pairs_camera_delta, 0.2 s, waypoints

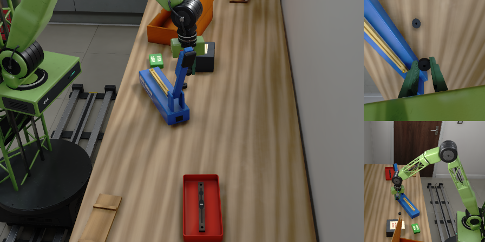R 23 -167 1768, 2 78 62, 99 -12 11, 25. Base. Camera 1088, -2 -78 -62

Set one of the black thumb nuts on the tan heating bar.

position x=-45 y=+17 z=-26 rotation rx=+0.1 ry=-0.1 rz=+0.2 grip=-8 | base forward=+0 left=+0 turn_left=+0.0
